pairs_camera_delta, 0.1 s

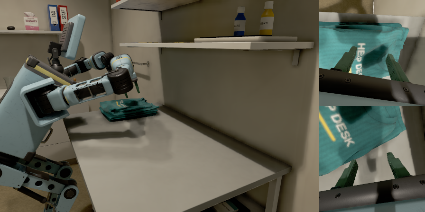R -164 -77 1351, 27 85 46, 90 -39 19, 66. L -275 -129 1532, 30 87 40, 90 -39 17, 66. Base. Camera 1236, 0 -96 -27

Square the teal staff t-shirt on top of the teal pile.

R: position x=-12 y=-3 z=-2 rotation rx=+0.2 ry=+5.5 rz=+4.7 | L: position x=-11 y=-2 z=-3 rotation rx=+0.6 ry=+5.9 rz=+3.9 | base forward=+0 left=+0 turn_left=+0.0
